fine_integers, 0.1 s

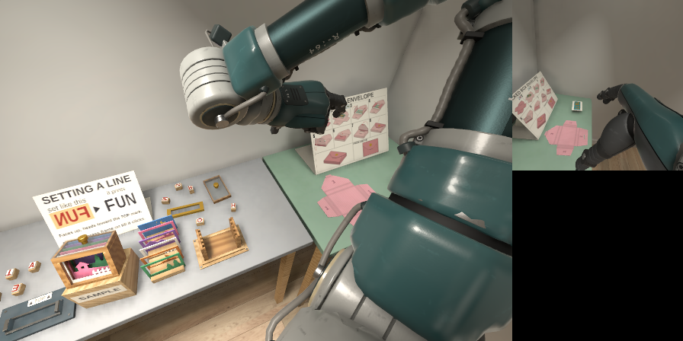R 299 -409 520, 16 -54 -83, -63 -70 33, 96, tips 15 -12 123, 23 106 124, 6 106 125, -10 40 66, -21 39 60. Base. Camera 106 -65 776, 47 -51 -72, -74 -68 0
29902,-40862,52032,24855,-8250,4649,9600,1504,-1229,12299,2321,10554,12429,608,10630,12534,-1014,3976,6621,-2112,3885,6003,0,0,0

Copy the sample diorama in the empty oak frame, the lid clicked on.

29925,-40807,51967,24879,-8269,4670,9600,1492,-1200,12307,2262,10562,12425,543,10631,12533,-1024,4008,6603,-2144,3905,6066,0,0,0
